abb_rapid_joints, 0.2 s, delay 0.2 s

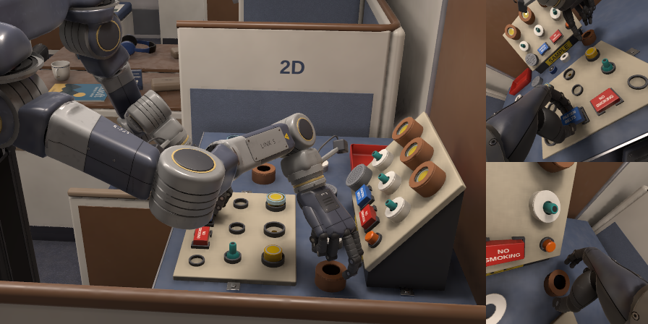R joints 12 75 -92 68 41 -94 109, 591 -105 56, 0 0 -100, 64 -76 0, 72, tips 15 3 124, 24 90 125, 6 90 125, -10 40 66, -21 39 59. L joints 59 26 -114 128 -10 -99 59, 337 77 45, -1 2 -100, -100 -2 1, 23, tips 14 -27 124, 24 -64 125, 6 -65 125, -10 -43 56, -22 -42 51. Torso joints 620. Base. Camera 490 -989 699, -6 89 -46, 100 7 0
T_ROB_R: MoveAbsJ [12.1,74.5,-92.4,68.1,41.3,-93.7,108.5], vmax, fine, tool0;
T_ROB_R: g_MoveTo 72.2;
T_ROB_R: Set_thumb [15.3,3.1,124.0];
T_ROB_R: Set_index [24.0,90.3,125.4];
T_ROB_R: Set_middle [6.3,90.2,124.9];
T_ROB_R: Set_ring [-9.8,40.4,65.8];
T_ROB_R: Set_little [-21.2,39.4,59.5];
T_ROB_L: MoveAbsJ [58.6,25.6,-114.1,127.9,-9.6,-99.4,59.1], vmax, fine, tool0;
T_ROB_L: g_MoveTo 22.5;
T_ROB_L: Set_thumb [14.4,-27.2,124.1];
T_ROB_L: Set_index [23.9,-64.2,125.1];
T_ROB_L: Set_middle [6.2,-65.3,125.2];
T_ROB_L: Set_ring [-9.9,-42.7,55.8];
T_ROB_L: Set_little [-22.0,-41.8,50.8];
Set_torso [619.6];
Set_base [0.0,0.0,0.0];

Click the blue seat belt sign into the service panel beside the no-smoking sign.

T_ROB_R: MoveAbsJ [11.8,73.0,-92.9,66.8,40.1,-92.1,108.8], vmax, fine, tool0;
T_ROB_R: g_MoveTo 71.7;
T_ROB_R: Set_thumb [15.4,3.3,123.7];
T_ROB_R: Set_index [23.9,89.8,125.2];
T_ROB_R: Set_middle [6.2,90.2,124.9];
T_ROB_R: Set_ring [-9.9,41.2,66.0];
T_ROB_R: Set_little [-20.9,39.4,59.6];
T_ROB_L: MoveAbsJ [60.4,26.8,-118.2,125.2,-10.4,-97.0,62.4], vmax, fine, tool0;
T_ROB_L: g_MoveTo 6.9;
T_ROB_L: Set_thumb [17.5,-61.8,110.1];
T_ROB_L: Set_index [20.8,-46.1,119.1];
T_ROB_L: Set_middle [5.6,-47.3,117.1];
T_ROB_L: Set_ring [-10.2,-42.1,56.0];
T_ROB_L: Set_little [-21.3,-41.4,50.7];
Set_base [0.0,0.1,0.0];
